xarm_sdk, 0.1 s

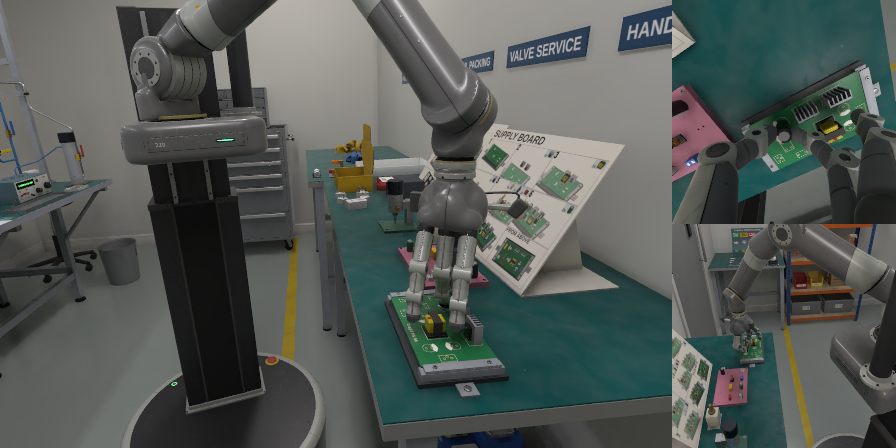R 530 393 862, 4 -4 -100, 72 -69 6, 16, tips 0 -21 175, 30 96 176, 0 18 178, -30 94 176. Base. Camera 1007 62 1159, -91 28 -31, 31 95 -4
arm.set_servo_cartesian([530.2, 393.3, 861.6, 176.6, 0.1, 46.0])
arm.set_gripper_position(87)
arm.move_thumb(0.0, -20.7, 175.5)
arm.move_index(30.3, 95.6, 175.9)
arm.move_middle(0.0, 18.1, 177.8)
arm.move_ring(-30.3, 94.2, 176.4)
base.move(0.0, 0.0, 0.0)

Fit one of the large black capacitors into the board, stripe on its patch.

arm.set_servo_cartesian([530.3, 393.9, 857.0, 176.7, 0.0, 46.0])
arm.set_gripper_position(5)
arm.move_thumb(0.0, -6.7, 170.3)
arm.move_index(30.3, 95.4, 176.0)
arm.move_middle(0.0, -5.8, 167.9)
arm.move_ring(-30.3, 94.3, 176.3)
base.move(0.1, 0.0, 0.0)
